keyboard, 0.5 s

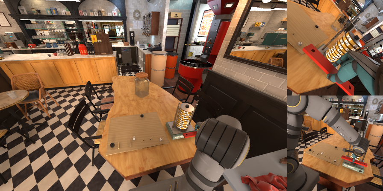R 361 572 404, 0 100 0, -16 0 99, 13, tips 13 22 104, 13 57 105, 6 38 53. Base. Camera 788, 0 56 83, 100 0 0

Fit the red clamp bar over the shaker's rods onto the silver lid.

> a9 r85 w68 q1 x13
